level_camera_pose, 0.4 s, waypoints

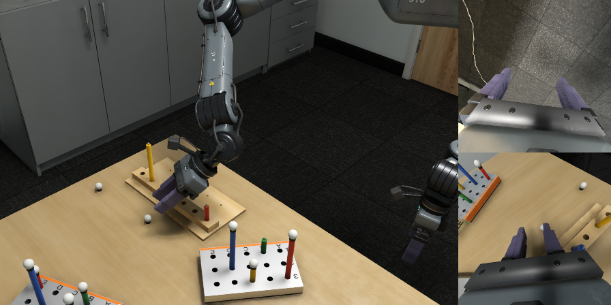R -151 772 858, -73 67 -15, -20 0 98, 36. L 466 891 837, -16 99 -5, 45 12 88, 94. Base. Camera 1594, 1 59 81, 100 -1 0
R462693465427567485480500598036 L616723459484599495545512588094 B500500500

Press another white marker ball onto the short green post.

R455701468426566491489500599036
